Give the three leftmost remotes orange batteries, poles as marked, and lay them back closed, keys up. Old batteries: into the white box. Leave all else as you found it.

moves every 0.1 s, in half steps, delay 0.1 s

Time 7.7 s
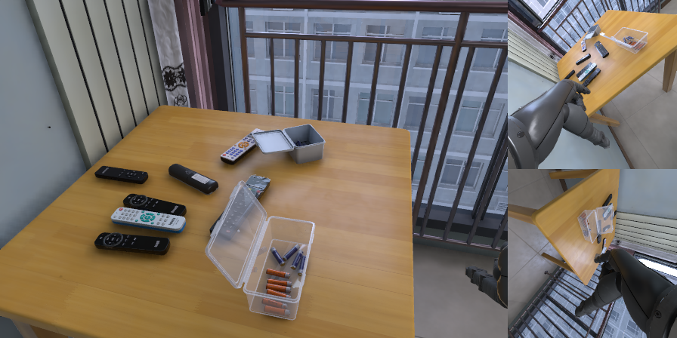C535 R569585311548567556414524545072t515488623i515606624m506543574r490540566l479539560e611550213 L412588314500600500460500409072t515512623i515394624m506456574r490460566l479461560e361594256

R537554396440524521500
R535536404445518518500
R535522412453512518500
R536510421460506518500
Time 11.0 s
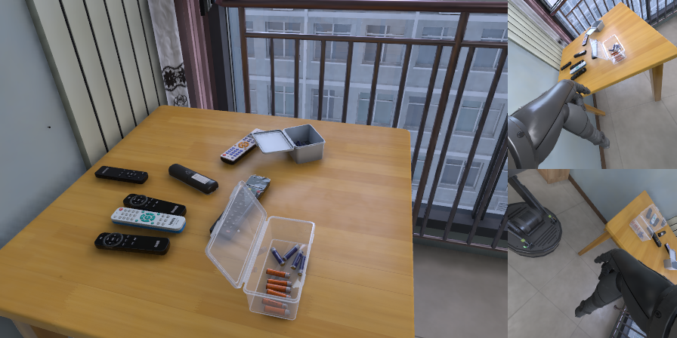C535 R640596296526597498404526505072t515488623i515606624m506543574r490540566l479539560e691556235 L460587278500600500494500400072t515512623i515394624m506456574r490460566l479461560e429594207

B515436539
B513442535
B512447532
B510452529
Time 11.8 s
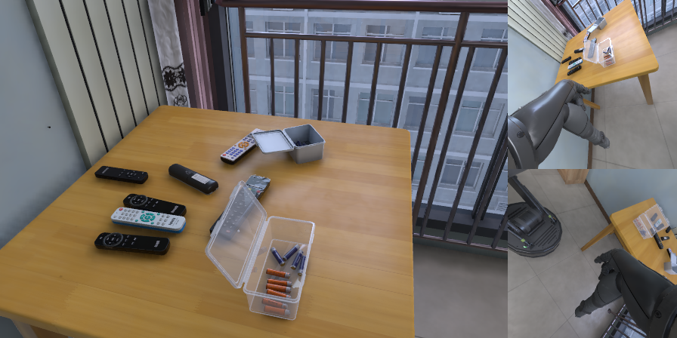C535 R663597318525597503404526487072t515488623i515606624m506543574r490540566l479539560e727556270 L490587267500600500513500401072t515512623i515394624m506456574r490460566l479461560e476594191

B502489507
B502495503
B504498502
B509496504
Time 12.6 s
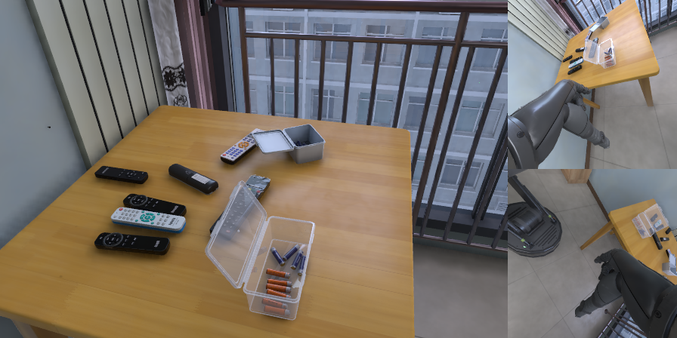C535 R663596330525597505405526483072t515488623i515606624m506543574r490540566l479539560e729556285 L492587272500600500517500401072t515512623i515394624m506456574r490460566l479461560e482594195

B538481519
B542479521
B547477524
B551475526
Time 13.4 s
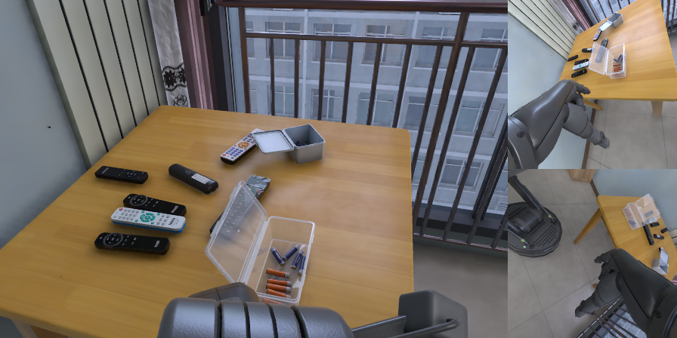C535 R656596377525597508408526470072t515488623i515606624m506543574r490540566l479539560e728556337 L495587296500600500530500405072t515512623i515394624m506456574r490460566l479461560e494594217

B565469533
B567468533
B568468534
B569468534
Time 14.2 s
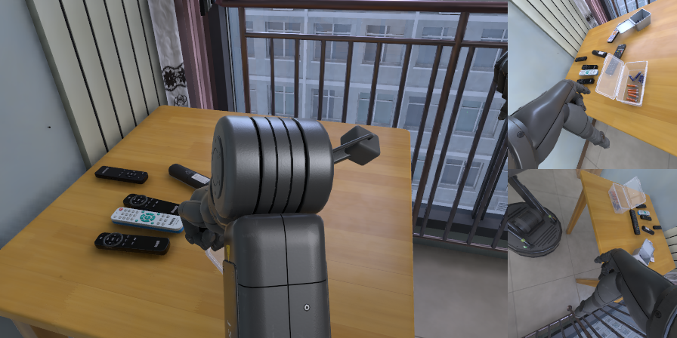C535 R635596443523597512416526453072t515488623i515606624m506543574r490540566l479539560e714556417 L492587332500600500548500412072t515512623i515394624m506456574r490460566l479461560e507594254

B562470531
B560471530
B557473529
B552475526
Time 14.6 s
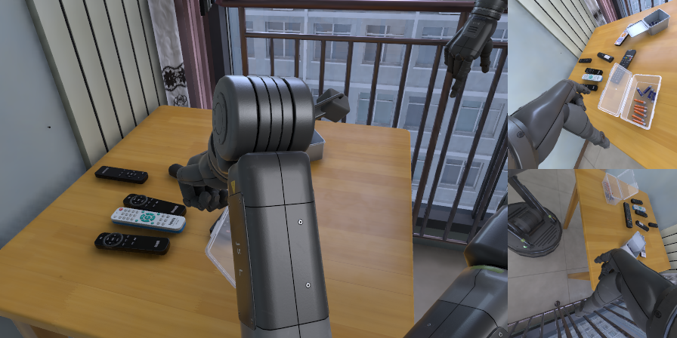C535 R621596472521597514420526445072t515488623i515606624m506543574r490540566l479539560e702556454 L489587349500600500556500417072t515512623i515394624m506456574r490460566l479461560e510594273

B548477524
B544479522
B540481520
B534483517
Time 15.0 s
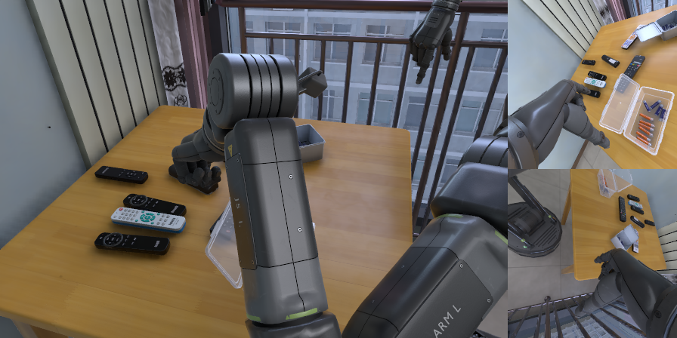C535 R608596493520597516424526440072t515488623i515606624m506543574r490540566l479539560e690556482 L485587361500600500561500421072t515512623i515394624m506456574r490460566l479461560e512594287

B529486514
B523488512
B518491509
B512494506
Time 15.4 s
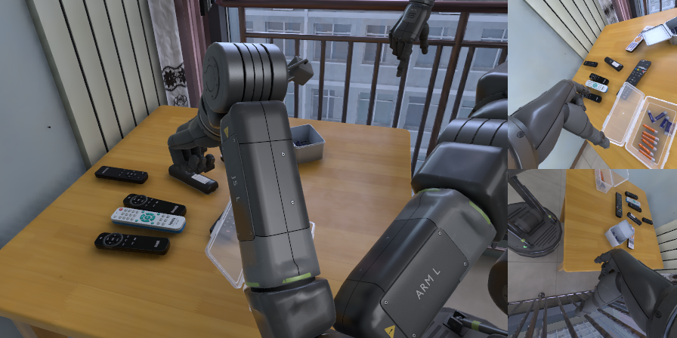C535 R600596505520597516427526437072t515488623i515606624m506543574r490540566l479539560e681556498 L482587368500600500565500424072t515512623i515394624m506456574r490460566l479461560e512594296

B506497503
hold
hold
hold
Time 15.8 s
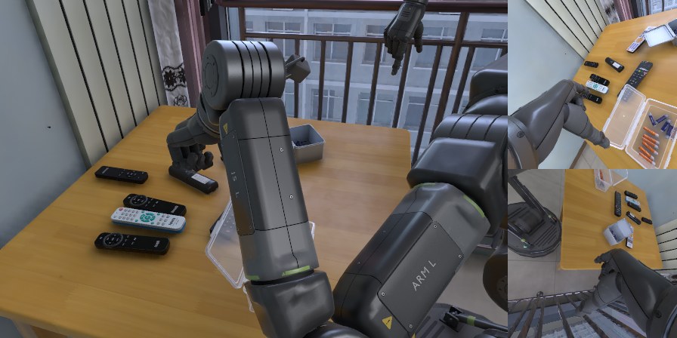C535 R599596507520597517427526436072t515488623i515606624m506543574r490540566l479539560e679556503 L482587369500600500565500424072t515512623i515394624m506456574r490460566l479461560e513594298

hold
hold
R502498501 B504502500
B511506500
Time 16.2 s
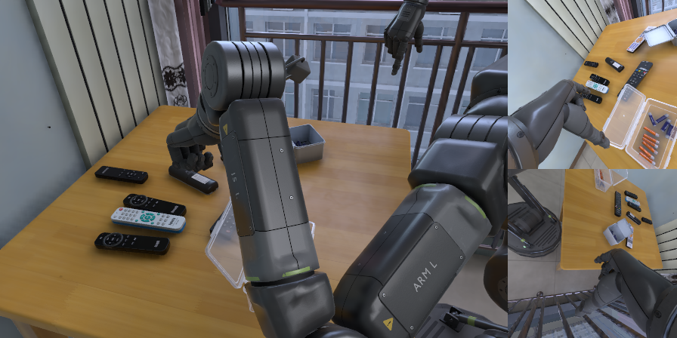C535 R599596507520597517427526436072t515488623i515606624m506543574r490540566l479539560e679556503 L482587369500600500565500424072t515512623i515394624m506456574r490460566l479461560e513594298

B517508500
B514506500
hold
hold
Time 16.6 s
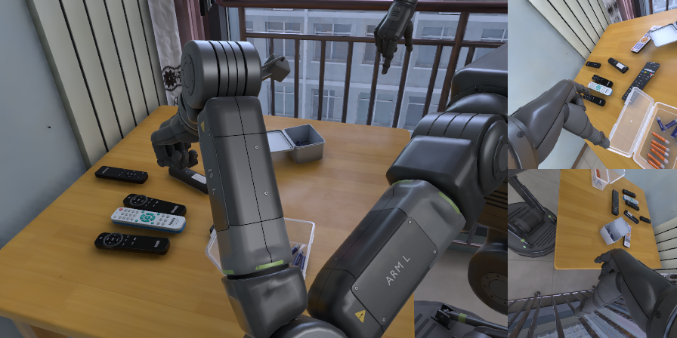C535 R592597510520597517428526436072t515488623i515606624m506543574r490540566l479539560e674556505 L475588372501600500565499424072t515512623i515394624m506456574r490460566l479461560e507594301

hold
hold
hold
hold
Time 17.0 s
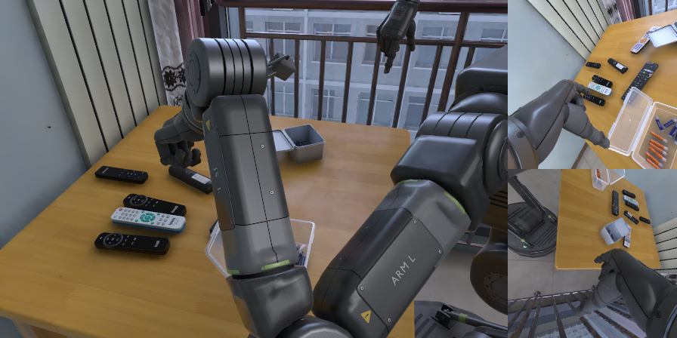C535 R594596509520597517427526436072t515488623i515606624m506543574r490540566l479539560e674556505 L477587371500600500565500424072t515512623i515394624m506456574r490460566l479461560e507594301

hold
hold
hold
L481514507500510500500t500497501i500503501
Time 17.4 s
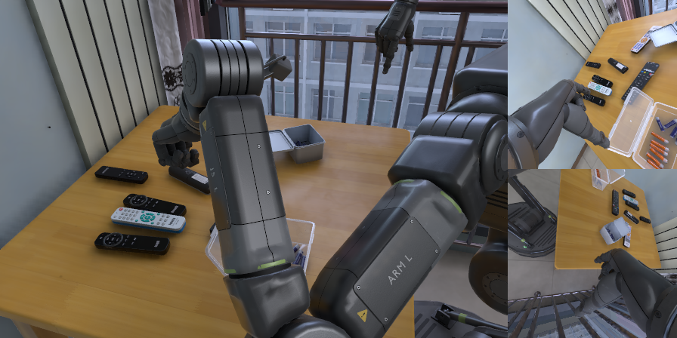C535 R593596509520597517427526436072t515488623i515606624m506543574r490540566l479539560e673556505 L477587372500600500565500424072t515512623i515394624m506456574r490460566l479461560e507594301

L459530514500520500500t500491502i500508502
L446540516500524500500t500489501i500511501
L445538518500524500500t500488500i500513500
L445536518501524502500t500490500i500511500
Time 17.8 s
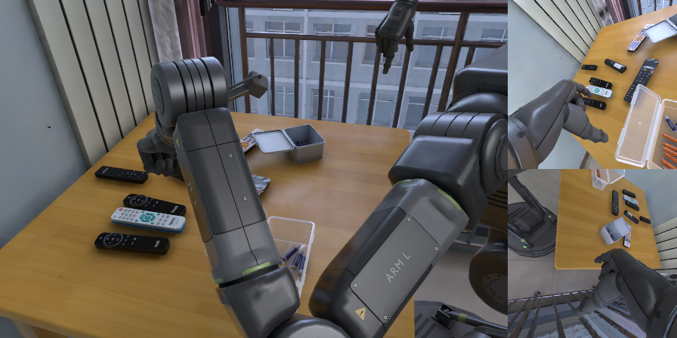C535 R593596509520597517427526436072t515488623i515606624m506543574r490540566l479539560e673556505 L467595375501600499553499415054t515500625i515407625m506456574r490460566l479461560e507594301

L448536517501524502500t500489500i500512500
L448536517501524502500t500494500i500506500
L448536517500524500500t500496500i500505500
L447536519500524500500t500497500
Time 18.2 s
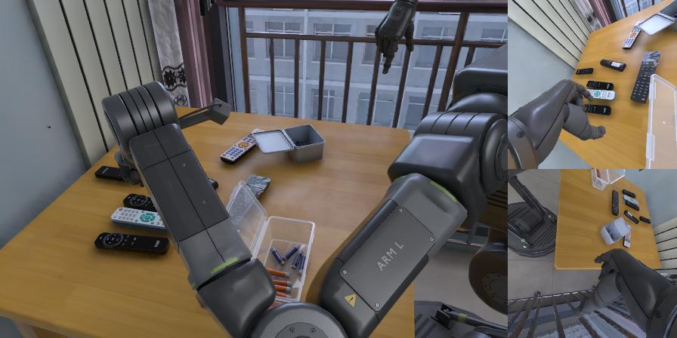C535 R593596509520597517427526436072t515488623i515606624m506543574r490540566l479539560e673556505 L456603378500600500537499407039t515491625i516417625m506456574r490460566l479461560e505590302

L449536519502524501500t500497500
L449536519501524502500t500497500
L449538519501526502500t500496500i500506500l500500499
L448536517500526500500t501483498i501519497m500500498r500500497l500500498
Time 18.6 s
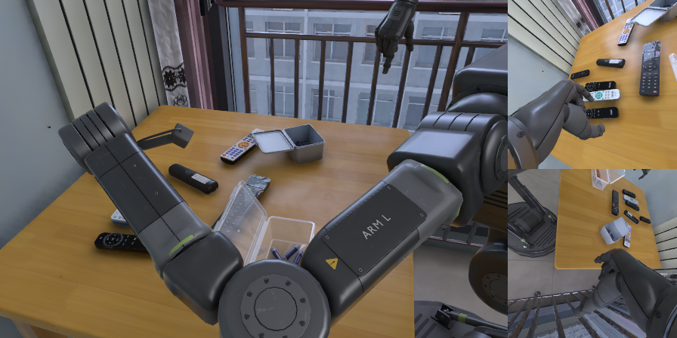C535 R593596509520597517427526436072t515488623i515606624m506543574r490540566l479539560e674556505 L446610382500600500523500403035t515488625i516419625m506456574r490460566l479461560e501581303

L446536514500524500500t500497500i500504500m500500501r500500499l500500499e465380551
L446534516501522502500t499504500i499493500m500500501r500500501l500500501e464408569
L449538519502524501500l500500501
L447534519501524502500t500504500
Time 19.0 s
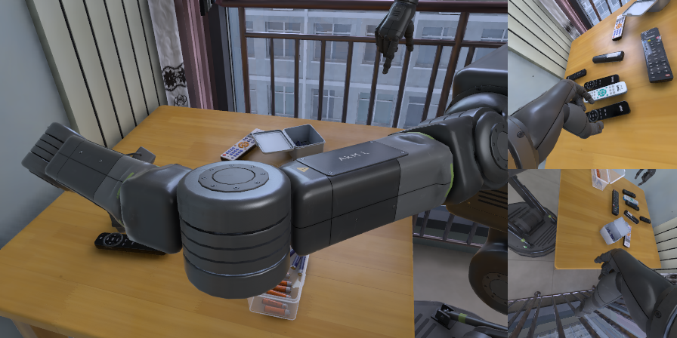C535 R593596509520597517427526436072t515488623i515606624m506543574r490540566l479539560e673556505 L435618385501600500506500400029t515484624i515423625m506456574r490460566l479461559e494559313

L447536519501524502500
L447536519502524501500
L452534518500524500500
L472524511499516502500
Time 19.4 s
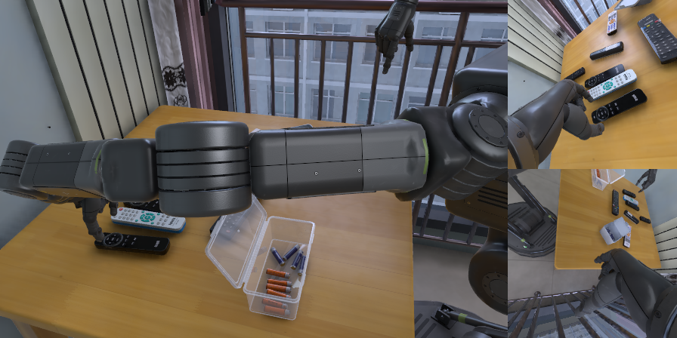C535 R593596509520597517427526436072t515488623i515606624m506543574r490540566l479539560e674556505 L423626389501600500488500401033t515486624i515420625m506456574r490460566l479461560e486557333

L491508504
hold
hold
hold
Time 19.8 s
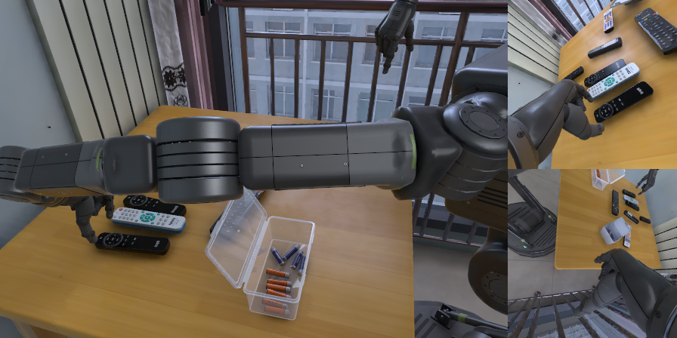C535 R593596509520597517427526436072t515488623i515606624m506543574r490540566l479539560e674556505 L420628390500600500483500401033t515486624i515420625m506456574r490460566l479461560e483561342

hold
hold
hold
hold
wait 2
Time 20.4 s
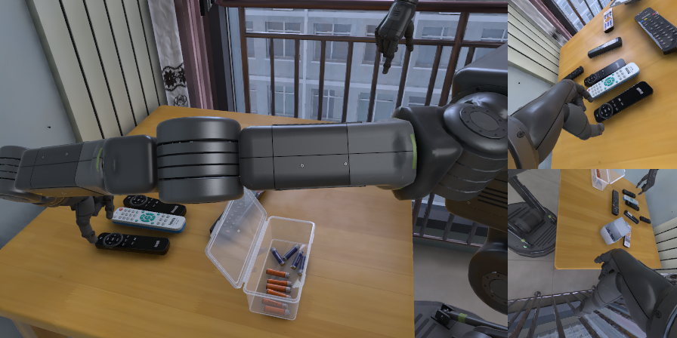C535 R593596509520597517427526436072t515488623i515606624m506543574r490540566l479539560e674556505 L420628390500600500484500401033t515486624i515420625m506456574r490460566l479461560e483561342

L504494499
L506494500
hold
hold
hold
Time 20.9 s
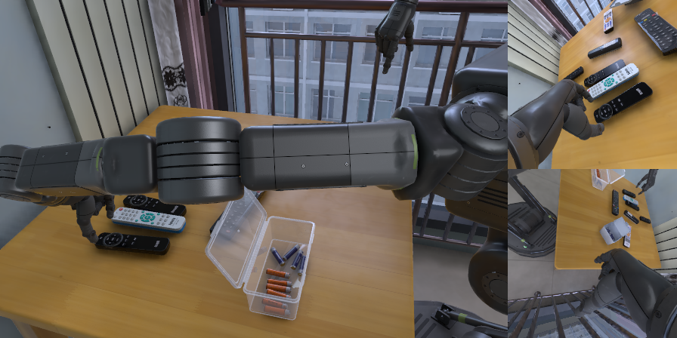C535 R593596509520597517427526436072t515488623i515606624m506543574r490540566l479539560e674556505 L421628390500600500484500401033t515486624i515420625m506456574r490460566l479461560e483561341

L503512503500498500500
L502526507
L503534505
L503530503
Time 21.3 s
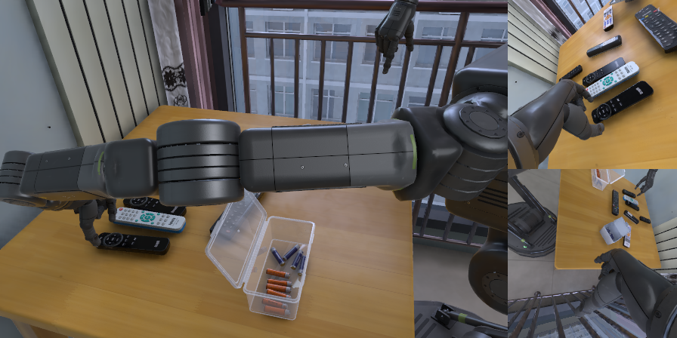C535 R593596509520597517427526436072t515488623i515606624m506543574r490540566l479539560e674556505 L421632391500600500484500401033t515486624i515420625m506456574r490460566l479461560e483562342

L506526500
hold
L504502499500498500500
hold
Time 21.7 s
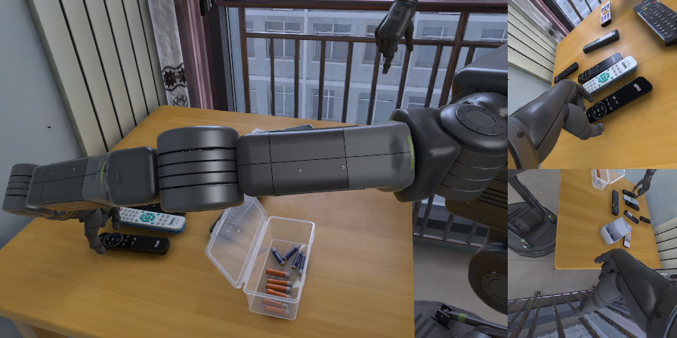C535 R593596509520597517427526436072t515488623i515606624m506543574r490540566l479539560e674556505 L421636391500600500484500401033t515486624i515420625m506456574r490460566l479461560e483565343

hold
hold
L502464494t500494500i500505500
L501430488
L501412465t500494500i500505500
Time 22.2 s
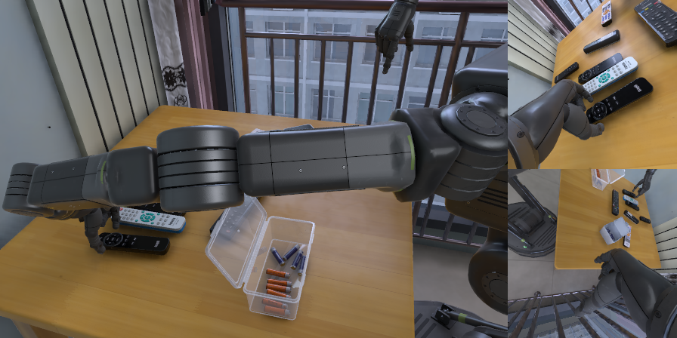C535 R593596509520597517427526436072t515488623i515606624m506543574r490540566l479539560e674556505 L421635391500600500485500401032t515485624i515421625m506456574r490460566l479461560e483564342

L501418442t500496500i500504500
L499424429t500496500i500504500
L499430429500502500500i500504500
L501454452t500496500i500504500
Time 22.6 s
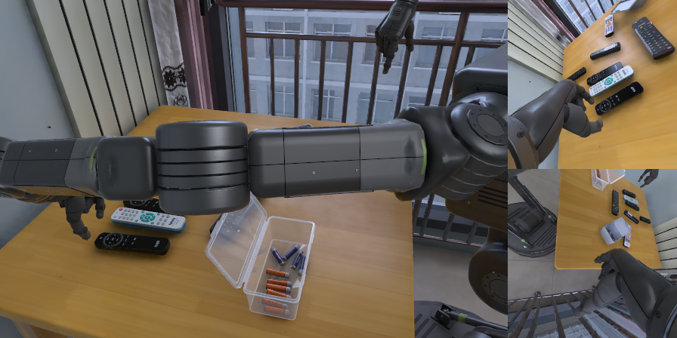C535 R593596509520597517427526436072t515488623i515606624m506543574r490540566l479539560e674556505 L421618381500600500485500401022t515479624i515427625m506456574r490460566l479461560e486557334

Lt500496500i500504500
Lt500496500i500504500
L501498502t500496500i500504500
L502496501t500496500i500504500
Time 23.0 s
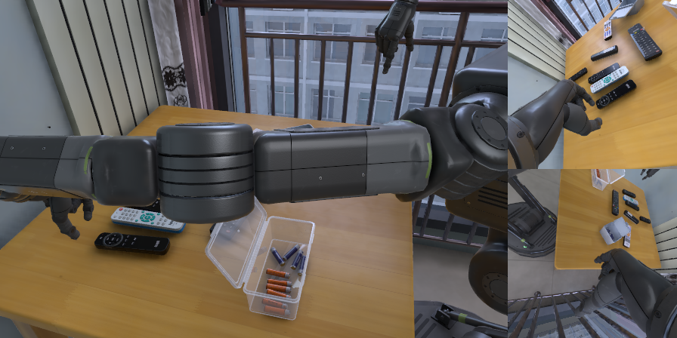C535 R593596509520597517427526436072t515488623i515606624m506543574r490540566l479539560e674556505 L421613375500600500485500401015t515474624i515431625m506456574r490460566l479461560e487556331

Lt500496500i500504500
Lt500496500i500504500
Lt499496500i500504500
Lt499496500i500504500
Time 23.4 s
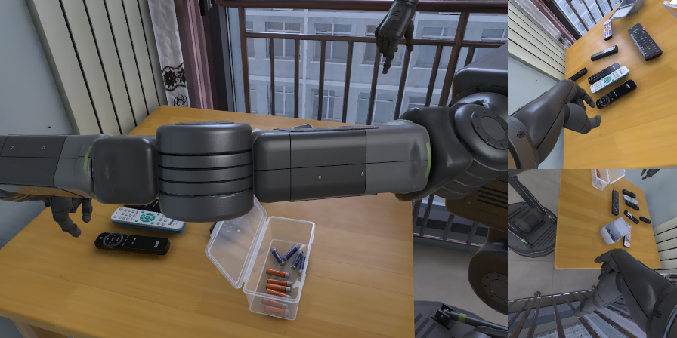C535 R593596509520597517427526436072t515488623i515606624m506543574r490540566l479539560e674556505 L421612375500600500484500401007t516469624i515436625m506456574r490460566l479461560e487556331

Lt499496500i500505500
Lt500495500i500505500
L503496497t500495500i500505500
L500492492499498502500t500495500i500505500
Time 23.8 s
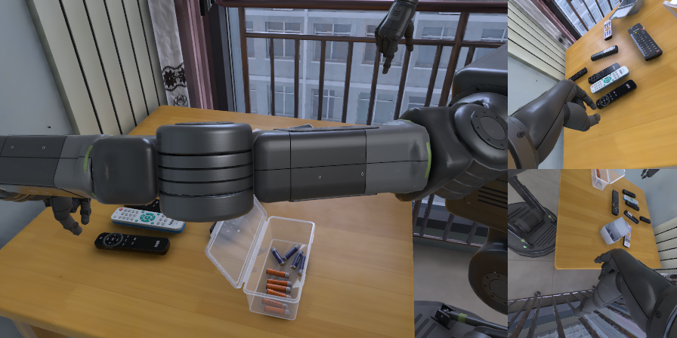C535 R593596509520597517427526436072t515488623i515606624m506543574r490540566l479539560e674556505 L421613375500600500485500401001t515464625i516441626m506456574r490460566l479461560e487556331

L498488483t500495500i501505500
L499484475499496502500t500495500i501505500
L499482466499494502500t501496499i501505499m500500499r500500499
L498482460501494502500t501494498i501507498m500500497r500500497l501500498e512492478
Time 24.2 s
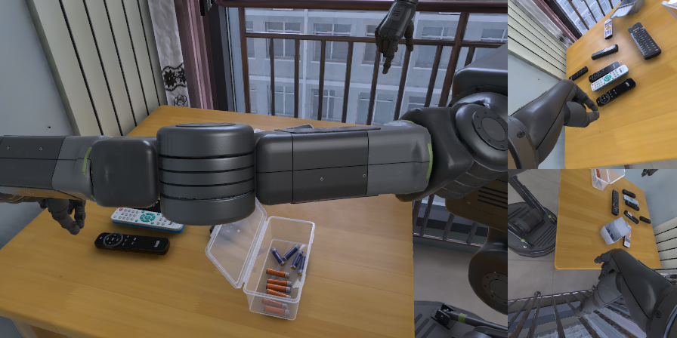C535 R593596509520597517427526436072t515488623i515606624m506543574r490540566l479539560e674556505 L420611371499600500487499401000t515459625i517446626m506456574r490460566l479461560e488556328

L498480454501494504500l501500497
L500480448499494504500m500500497r500500497
L503482443499492502500m500500497r500500497l500499498
L503484437499490502500m500500497e516502465
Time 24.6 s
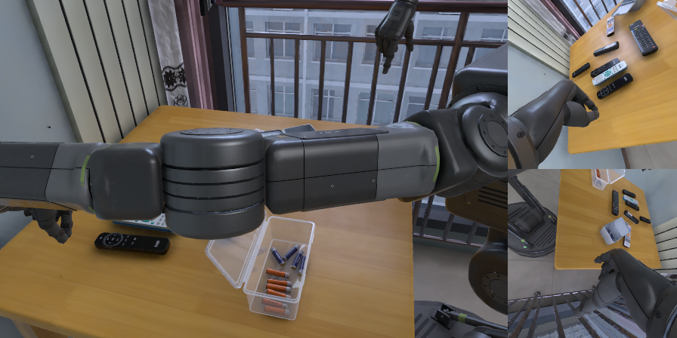C535 R593596509520597517427526436072t515488623i515606624m506543574r490540566l479539560e674556505 L419608363496600500490500400000t515458625i517447626m506456571r490460563l479461557e490555324

L505488435502490501500t500495498i501505498r500499498l500499499e515502467
L507492436502492501500l500500499e517506467
L511500437502492499500l500500499e515514467
L515506438502492499500i501504499e516518463
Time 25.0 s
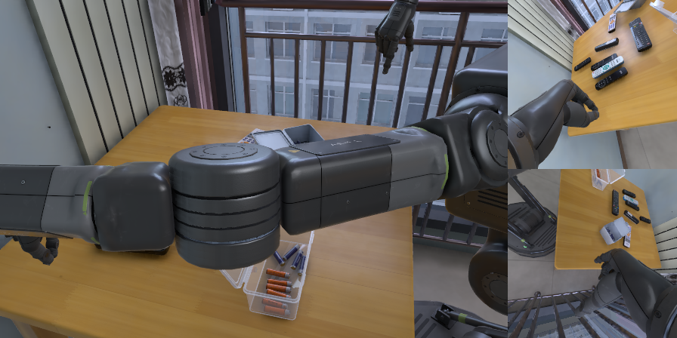C535 R593596509520597517427526436072t515488623i515606624m506543574r490540566l479539560e674556505 L419606350496600501497501400000t515459624i517448626m506456568r490459561l479460555e493556317

L518514443503492497500t500496499e516524465
L520520451504494495500e517530469
L521528460504494493500e515534475
L522536471506496493500e514540479
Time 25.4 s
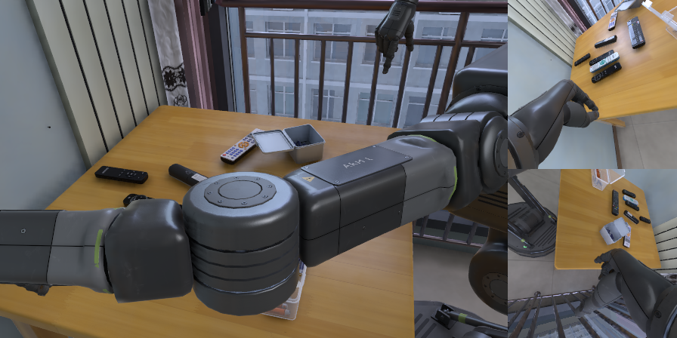C535 R593596509520597517427526436072t515488623i515606624m506543574r490540566l479539560e674556505 L422609338498600503502503400000t515459624i517447626m506456568r490459561l479460555e496561310

L523540484508500492500e509544484
L522542496508502492500e505546491
L521544506507504491500e505548495
L521544522507506491500t500496498
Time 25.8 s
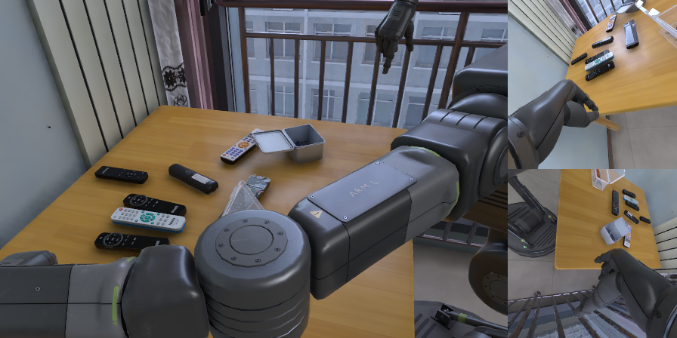C535 R593596509520597517427526436072t515488623i515606624m506543574r490540566l479539560e674556505 L427617334504600509504508400000t515459624i517447626m506456568r490459560l479460555e498570306

Re500498500 L517542536508508492500e494560515
L516536548508512494500e490546520
L513534566508516494500e487542534
L514542578506518493500i500503499e481546540
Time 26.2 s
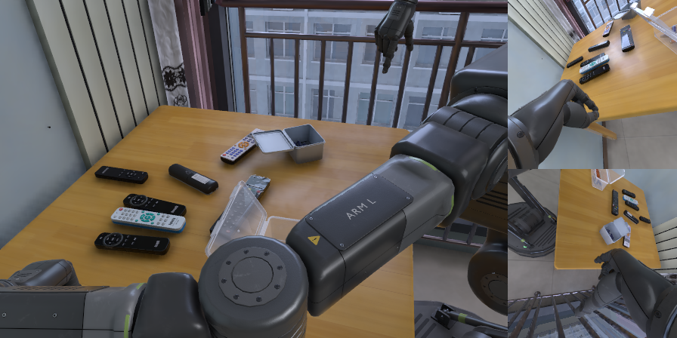C535 R593596509519597517427526436072t515488623i515606624m506543574r490540566l479539560e674556505 L430627341510599514498514401000t515459624i517448626m506456568r490459560l479460555e497581309

L506516576505516497500e481532538
L505506578502516499500e481526540
L503500580502514501500e478520544
L497494578499512502500e479512548
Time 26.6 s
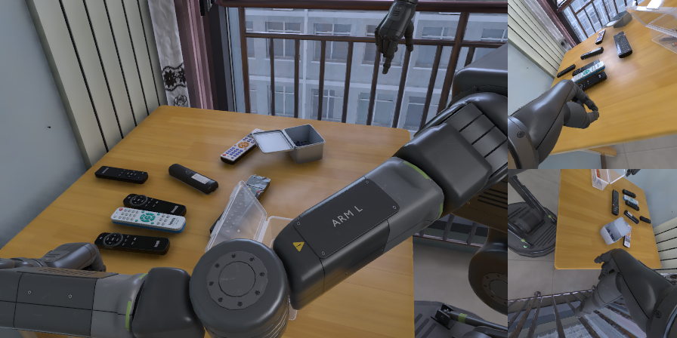C535 R593596509520597517427526436072t515488623i515606624m506543574r490540566l479539560e674556505 L432631355514598515488517402000t515459624i517447626m506456568r490459560l479460555e494586315

L493488573497510503500e480504549
L489486570495506505500e479500548
L486482567492502506500e482496545
L483476562492500508500e485492541
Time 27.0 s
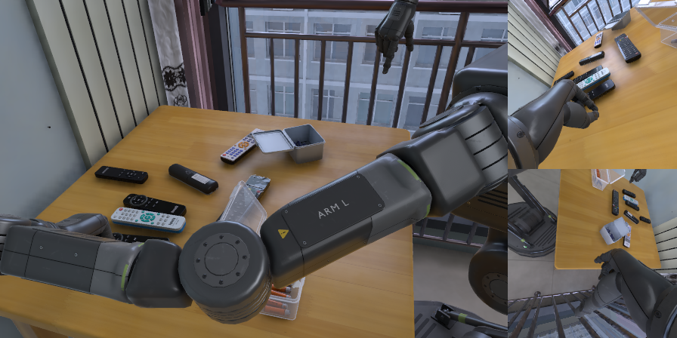C535 R593596509520597517427526436072t515488623i515606624m506543574r490540566l479539560e674556505 L430630371514598512481514403000t515459624i517447626m506456568r490459560l479460555e489588325

L483474555492498508500e485488539
L482472549492496508500e486486536
L484472543493496509500t501497499e490484530
L484472537493496511500
